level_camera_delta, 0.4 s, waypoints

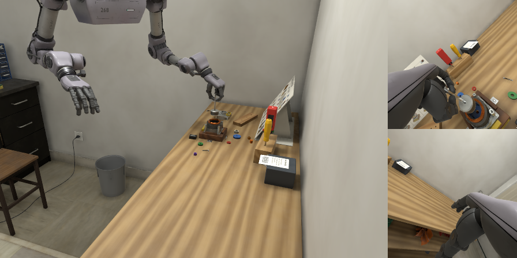R -371 371 952, 18 93 -31, 73 -34 -60, 96, tips 15 -12 123, 26 105 124, 5 106 125, -16 106 122, -40 102 103. L 127 465 1383, 8 100 -4, -84 9 54, 0, tips 15 -36 108, 21 -53 109, 5 -45 63, -12 -42 57, -28 -40 51. Base. Camera 658, 1 41 91, 100 -3 0

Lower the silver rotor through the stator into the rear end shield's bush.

R500500500 L500530500500500500501t502493496i500507496m500500500r500501501l500500500 B500500500
